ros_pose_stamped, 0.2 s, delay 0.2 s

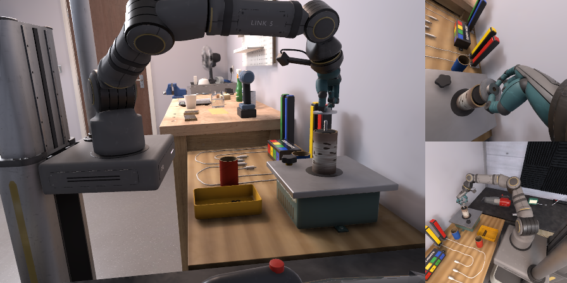R 578 -66 251, 0 0 -100, 63 78 0, 11, tips 14 22 91, 15 55 92, 5 37 56. Base. Camera 334 -767 365, -4 97 -24, 100 2 -5
pose: {position: {x: 0.5776, y: -0.0657, z: 0.2510}, orientation: {x: 0.334, y: 0.943, z: -0.001, w: 0.001}}
gripper: {position: 0.0113}
thumb: {thumb_x: 0.0145, thumb_y: 0.0219, thumb_z: 0.0908}
index: {index_x: 0.0152, index_y: 0.0550, index_z: 0.0920}
middle: {middle_x: 0.0052, middle_y: 0.0365, middle_z: 0.0564}
base: {forward: 0.0000, left: 0.0000, turn_left: 0.000}

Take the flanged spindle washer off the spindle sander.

pose: {position: {x: 0.5356, y: -0.1186, z: 0.2151}, orientation: {x: 0.330, y: 0.944, z: -0.001, w: 0.000}}
gripper: {position: 0.0000}
thumb: {thumb_x: 0.0145, thumb_y: 0.0253, thumb_z: 0.0889}
index: {index_x: 0.0151, index_y: 0.0499, index_z: 0.0898}
middle: {middle_x: 0.0052, middle_y: 0.0375, middle_z: 0.0548}
base: {forward: 0.0001, left: -0.0001, turn_left: 0.000}
